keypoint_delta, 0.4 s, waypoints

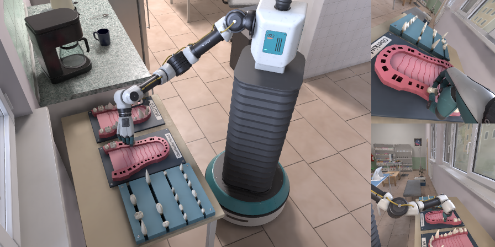R -257 1136 1045, 1 100 -4, 11 -4 -99, 3, tips 18 33 107, 19 58 108, 6 44 66, -10 42 58, -21 40 53. Base. Camera 1145, 0 69 72, 100 0 0

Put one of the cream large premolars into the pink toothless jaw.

R500507501501499495500500503t500502498i501496498m500500501r500499500l501499501 B500500500
